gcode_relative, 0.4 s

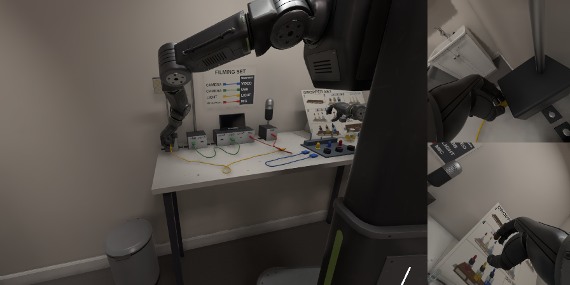R 459 -213 967, 72 -5 -69, 69 11 72, 30, tips 12 18 104, 20 61 105, 5 61 105, -8 33 56, -18 33 50. L 419 599 863, 16 -13 -98, 25 -95 17, 5, tips 9 -32 103, 19 -49 104, 4 -51 105, -9 -36 47, -18 -35 43. Base. Camera -417 395 1164, 94 -1 -33, -3 -100 -4

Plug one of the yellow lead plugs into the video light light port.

T1 G91 G1 X1.2 Y0.6 Z-0.5
T2 G91 G1 X-6.8 Y-1.5 Z-0.3 A-0.4 B0.2 C0.1 S7.4
T2 M100 (thumb) -12.3 26.6 13.0
T2 M100 (index) 1.4 -12.2 4.3
T2 M100 (middle) -0.5 -16.7 7.9
M100 (base) 0.1 -0.1 -0.1
